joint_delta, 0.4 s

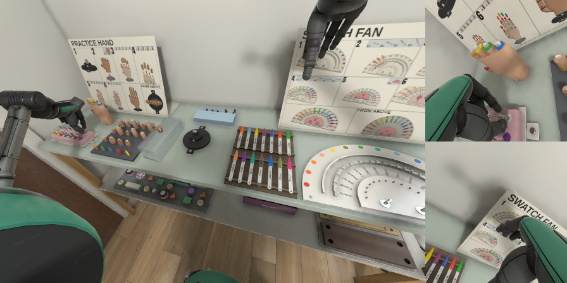R joints 111 17 -69 83 -120 97 -121, 602 4 257, 0 0 -100, 100 0 0, 96, tips 15 -12 123, 21 106 124, 4 106 125, -13 107 122, -28 104 102. L joints -3 53 51 91 37 -75 4, 386 728 52, -4 19 -98, -79 -61 -8, 4, tips 15 -33 125, 16 -61 126, 6 -44 72, -10 -41 64, -22 -39 58. Torso joints 163. Camera 181 37 405, 61 35 -71, 40 -91 -10

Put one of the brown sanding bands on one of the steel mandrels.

L502506503501503492500501t500500500i500499500m500500502r500500502l501500501
